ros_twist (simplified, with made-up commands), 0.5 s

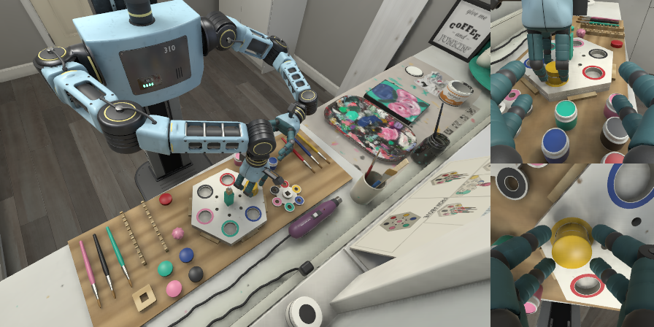R 506 86 64, 0 0 -100, 26 -97 0, 36, tips 18 -26 131, 19 26 131, -19 26 131, -19 -26 131. L 443 191 123, 26 -94 -21, -97 -26 0, 84, tips 19 50 131, 19 -51 131, -19 -50 131, -19 50 131. Base. Camera 789 -194 720, -44 38 -81, 57 82 7

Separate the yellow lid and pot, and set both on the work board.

right_twist: {linear: {x: -0.001, y: 0.000, z: 0.001}, angular: {x: 0.00, y: 0.00, z: 0.00}}
right_gripper: {position: 0.018}
right_thumb: {thumb_x: 0.000, thumb_y: 0.016, thumb_z: 0.000}
right_index: {index_x: 0.000, index_y: -0.020, index_z: 0.000}
right_middle: {middle_x: 0.000, middle_y: -0.014, middle_z: 0.000}
right_ring: {ring_x: 0.000, ring_y: 0.018, ring_z: 0.000}
left_twist: {linear: {x: 0.001, y: -0.002, z: 0.005}, angular: {x: 0.00, y: 0.00, z: 0.00}}
left_gripper: {position: 0.078}
left_thumb: {thumb_x: 0.000, thumb_y: -0.005, thumb_z: 0.000}
left_index: {index_x: 0.000, index_y: 0.007, index_z: 0.000}
left_middle: {middle_x: 0.000, middle_y: 0.004, middle_z: 0.000}
left_ring: {ring_x: 0.000, ring_y: -0.005, ring_z: 0.001}
cmd_vel: {linear: {x: 0.000, y: 0.000}, angular: {z: 0.000}}
